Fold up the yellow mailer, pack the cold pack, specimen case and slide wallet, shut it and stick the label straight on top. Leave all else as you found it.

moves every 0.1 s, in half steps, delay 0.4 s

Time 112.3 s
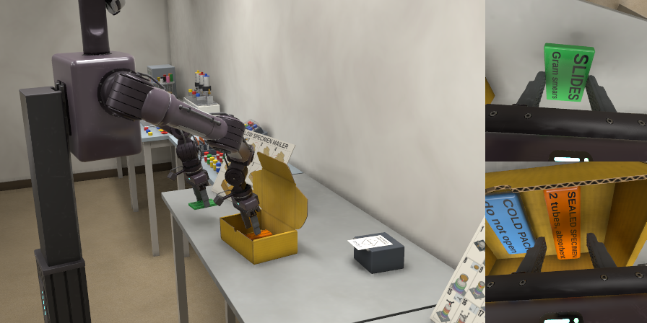C516 R501690723522597511455500589058e485590647 L456686773521597511454500589057e377582782

R483464438503500495500e528490447 L541454432
R491468428503500493500 L542452430
R496472423503500493500 L541454432
R500472420505500493500 L541454434
R503472418504500491500 L539454433
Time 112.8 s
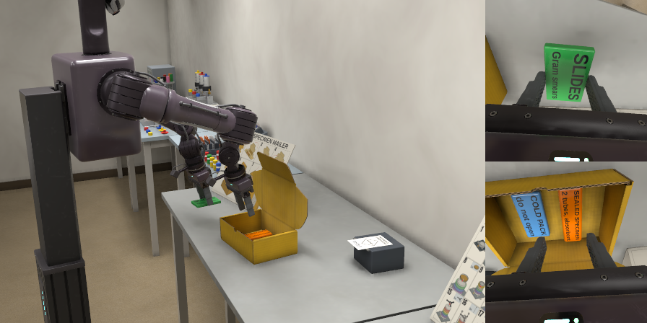C516 R496673714524596513454500589058e494583635 L462679764521597511454500589057e382583782

R505472415504500491500e514478421 L541454432
R505474407504500491500 L547458423e580500473
R508480400506500491500 L553466413e595488466
R507502405506500491500 L551490414e591494458
R506524413504500491500 L549510420
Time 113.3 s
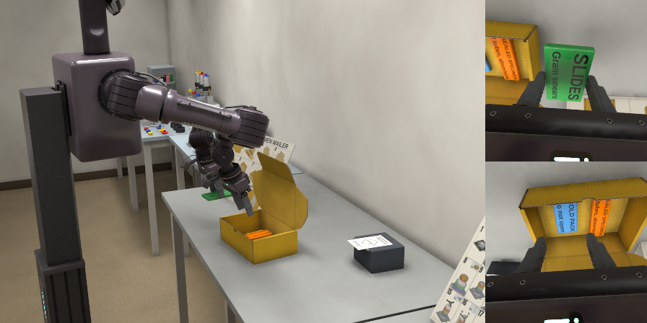C516 R496665692532593517454500589058e500580614 L474667746521597511454500589057e398585778

R504536422504500491500 L545522423
R503540426504500489500 L544524425
R503546426504500491500e469486423 L544526427
R503548428504500491500e472484434 L546526429
R505546427506500491500e467490440 L550526436
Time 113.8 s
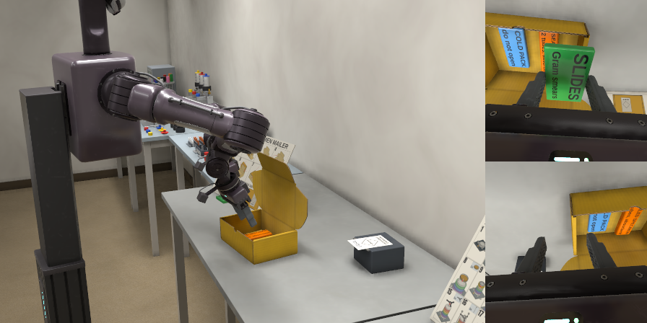C516 R498669666541589521454499589058e496577586 L489667721521597511454500589057e420586765

R505548425506500491500e457508440 L552526448
R505548425506498489500e452520445 L557528472
R504542432506498489500e456520454 L558526492500502498500
R504524458 L535514503
L509502504500500498500
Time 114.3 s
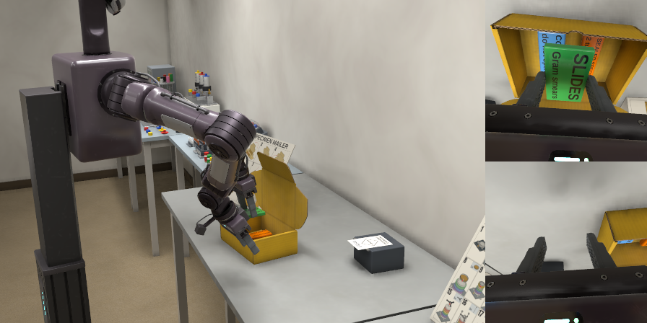C516 R500682645548584524455500589058e486575567 L503675704521597511454500589057e434590747

L499498504
hold
hold
hold
R496500501
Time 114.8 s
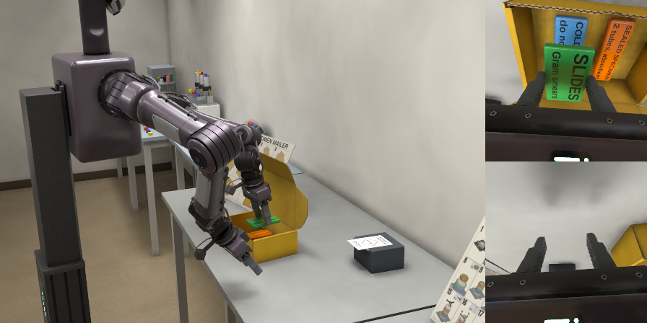C516 R501687637551582526454500589058e480578561 L510678704521597511455500589057e438590740

R495500503 L496498499
hold
R496498503
hold
hold
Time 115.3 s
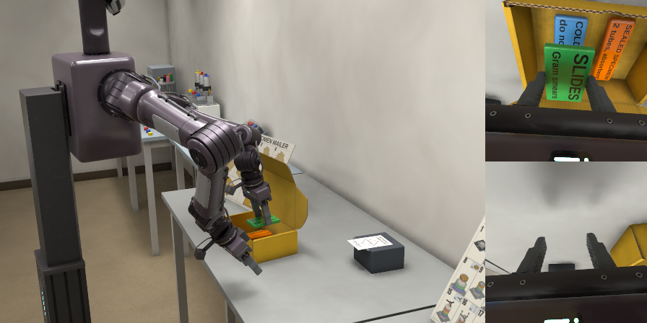C516 R500687638551582527454500589058e480578561 L510678703522597511455500589057e438590740

L494514501
L493532504
L495546503
L496552501
L496556501
L496554501
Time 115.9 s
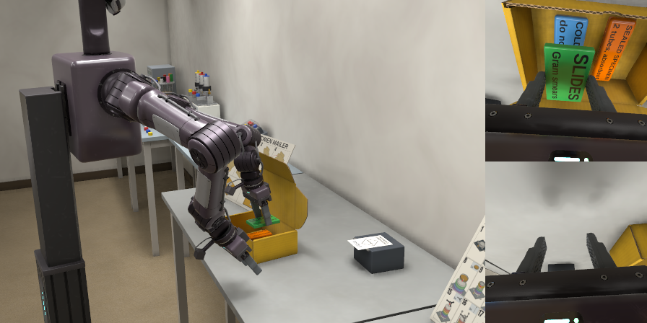C516 R500687638551582527454500589058e480578561 L510680704521597511455500589057e437592740

L498538500
L498524500
L496514501
L496508499500500500514
L496504501
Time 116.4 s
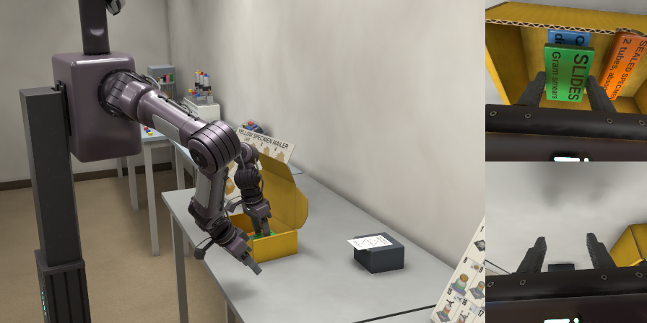C516 R500687638551582527454500589058e480578561 L509695704521597511455500589057e436597734

hold
L496500503
hold
hold
hold
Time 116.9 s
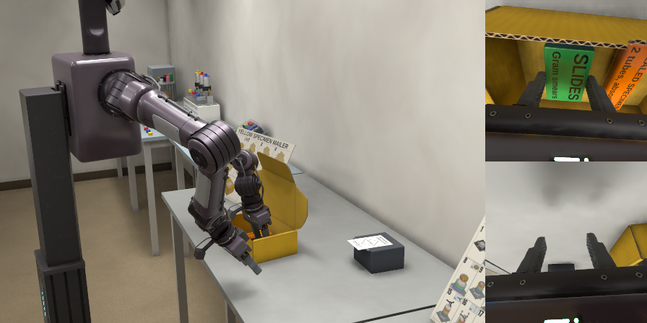C516 R500687638551582527454500589058e480578561 L510698704521597511455500589058e436598733

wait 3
L496498503
hold
L496498503
hold
hold
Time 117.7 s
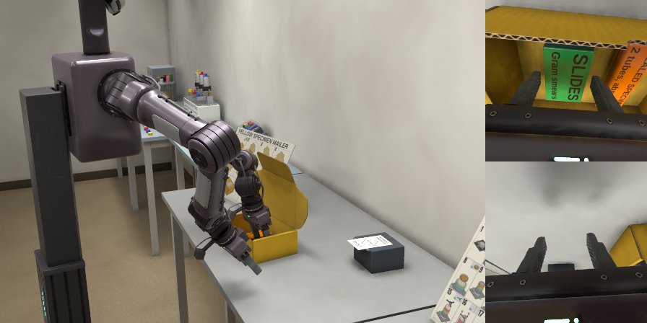C516 R500687638551582527454500589058e480578561 L509698704521597511454500589071e436598733

hold
Re510494508
Re518490517
R498498502e523486520
Re523488524
Re523486524
